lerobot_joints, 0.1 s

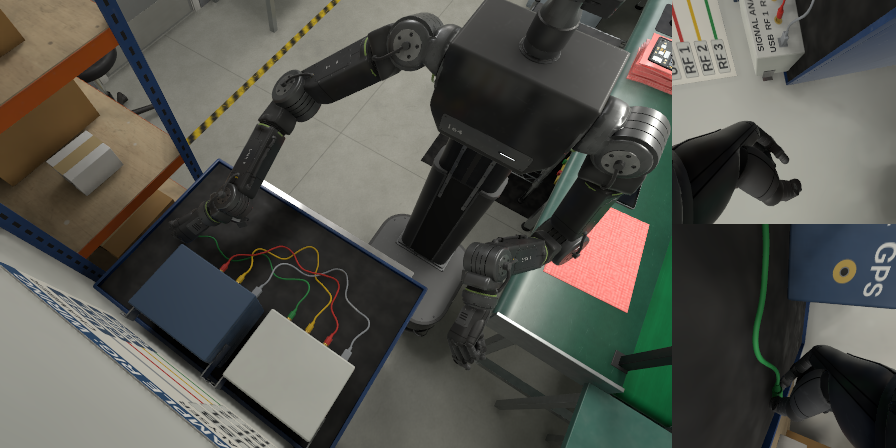R joints 26 49 -39 69 -7 -48 22, 567 -541 11, 4 -77 -63, 100 5 0, 1, tips 13 29 105, 14 49 106, 5 36 60, -9 34 54, -18 33 48. L joints 0 12 -26 129 -36 -80 -22, 466 208 135, 35 74 -57, -91 42 0, 13, tips 13 -21 104, 12 -57 106, 5 -36 62, -8 -33 56, -18 -33 49. Torso joints 915. Base. Camera 714 20 958, -37 -23 -90, -57 82 3
{"right_j1.pos": 26.5, "right_j2.pos": 48.7, "right_j3.pos": -39.3, "right_j4.pos": 69.4, "right_j5.pos": -7.3, "right_j6.pos": -48.1, "right_j7.pos": 21.7, "right_grip.pos": 2, "right_thumb_x.pos": 12.7, "right_thumb_y.pos": 28.8, "right_thumb_z.pos": 104.7, "right_index_x.pos": 14.4, "right_index_y.pos": 49.2, "right_index_z.pos": 106.0, "right_middle_x.pos": 5.1, "right_middle_y.pos": 36.3, "right_middle_z.pos": 60.4, "right_ring_x.pos": -8.6, "right_ring_y.pos": 33.6, "right_ring_z.pos": 53.8, "right_little_x.pos": -17.9, "right_little_y.pos": 33.3, "right_little_z.pos": 48.3, "left_j1.pos": -0.1, "left_j2.pos": 12.0, "left_j3.pos": -25.5, "left_j4.pos": 128.7, "left_j5.pos": -35.5, "left_j6.pos": -79.6, "left_j7.pos": -22.2, "left_grip.pos": 16, "left_thumb_x.pos": 12.9, "left_thumb_y.pos": -21.4, "left_thumb_z.pos": 104.2, "left_index_x.pos": 12.4, "left_index_y.pos": -57.3, "left_index_z.pos": 105.5, "left_middle_x.pos": 5.5, "left_middle_y.pos": -36.2, "left_middle_z.pos": 62.3, "left_ring_x.pos": -8.2, "left_ring_y.pos": -33.4, "left_ring_z.pos": 55.6, "left_little_x.pos": -18.3, "left_little_y.pos": -33.2, "left_little_z.pos": 49.5, "t1.pos": 915.2, "forward.pos": 0.0, "left.pos": 0.0, "turn_left.pos": 0.0}

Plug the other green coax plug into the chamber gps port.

{"right_j1.pos": 25.1, "right_j2.pos": 51.4, "right_j3.pos": -39.2, "right_j4.pos": 72.6, "right_j5.pos": -5.5, "right_j6.pos": -46.9, "right_j7.pos": 20.7, "right_grip.pos": 0, "right_thumb_x.pos": 14.7, "right_thumb_y.pos": 45.2, "right_thumb_z.pos": 97.8, "right_index_x.pos": 16.9, "right_index_y.pos": 31.2, "right_index_z.pos": 97.5, "right_middle_x.pos": 5.1, "right_middle_y.pos": 36.3, "right_middle_z.pos": 57.5, "right_ring_x.pos": -8.6, "right_ring_y.pos": 33.6, "right_ring_z.pos": 52.6, "right_little_x.pos": -17.4, "right_little_y.pos": 33.3, "right_little_z.pos": 46.4, "left_j1.pos": -0.1, "left_j2.pos": 12.0, "left_j3.pos": -25.6, "left_j4.pos": 128.7, "left_j5.pos": -35.6, "left_j6.pos": -79.6, "left_j7.pos": -22.3, "left_grip.pos": 16, "left_thumb_x.pos": 12.7, "left_thumb_y.pos": -21.4, "left_thumb_z.pos": 104.2, "left_index_x.pos": 12.3, "left_index_y.pos": -57.0, "left_index_z.pos": 105.5, "left_middle_x.pos": 5.5, "left_middle_y.pos": -36.3, "left_middle_z.pos": 62.5, "left_ring_x.pos": -8.2, "left_ring_y.pos": -33.4, "left_ring_z.pos": 55.7, "left_little_x.pos": -18.4, "left_little_y.pos": -33.4, "left_little_z.pos": 49.0, "t1.pos": 915.0, "forward.pos": 0.0, "left.pos": 0.0, "turn_left.pos": 0.0}
